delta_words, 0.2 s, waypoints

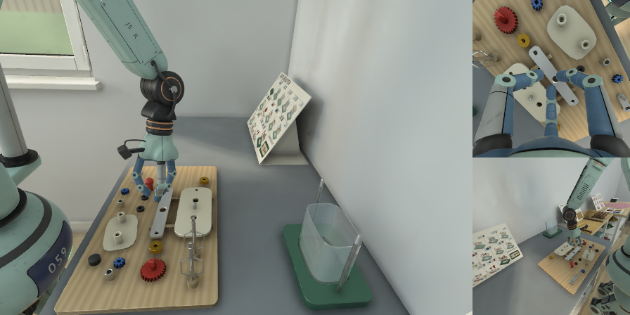R -182 389 495, -10 96 -26, -46 18 87, 23, tips 0 -22 145, 16 9 144, -16 9 144. Base. Camera 492, 2 49 87, 100 -4 0

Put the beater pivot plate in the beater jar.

R left 20 down 14 away 5 tipnear 1 ccw 6 tipleft 1 open 12t500497501i506504502m494503502 B500500500
